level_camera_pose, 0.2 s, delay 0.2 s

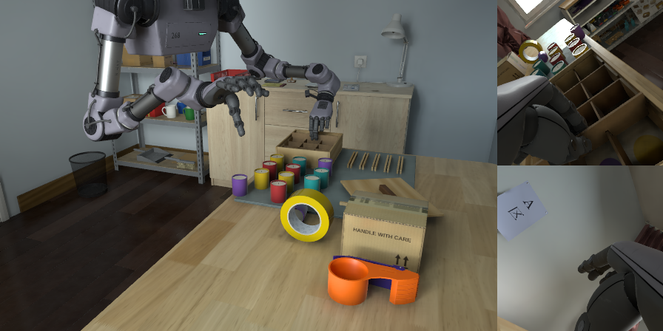R 1 200 892, 49 53 -69, 40 -84 -36, 96, tips 15 -12 123, 26 105 124, 5 106 125, -16 106 122, -40 102 103. L 245 425 1465, -5 100 -5, 39 6 92, 0, tips 15 -41 124, 21 -54 125, 5 -54 125, -12 -43 55, -28 -40 51. Base. Camera 496, -1 35 94, 100 2 0
R500550473549553431540416464096t500500500i500500500m500500500r500500500l500500500 L561606616495600495539506592000t500500500i500500500m500500500r500500500l500500500 B500500500

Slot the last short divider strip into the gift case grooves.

L561607616494600496539506592001t504476489i499515494m500510495
